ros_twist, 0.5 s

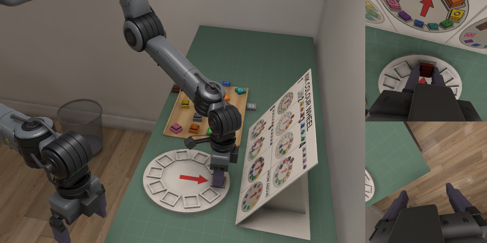R 349 -258 957, 0 0 -100, 0 -100 0, 94. L 472 141 832, 0 0 -100, 37 -93 0, 31. Base. Camera 790 -589 1641, -41 68 -61, 85 53 2

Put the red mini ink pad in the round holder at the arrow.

right_twist: {linear: {x: 0.000, y: 0.000, z: 0.000}, angular: {x: 0.00, y: 0.00, z: 0.00}}
right_gripper: {position: 0.094}
left_twist: {linear: {x: 0.000, y: 0.001, z: 0.001}, angular: {x: 0.00, y: 0.00, z: 0.00}}
left_gripper: {position: 0.046}
cmd_vel: {linear: {x: 0.000, y: 0.000}, angular: {z: 0.000}}
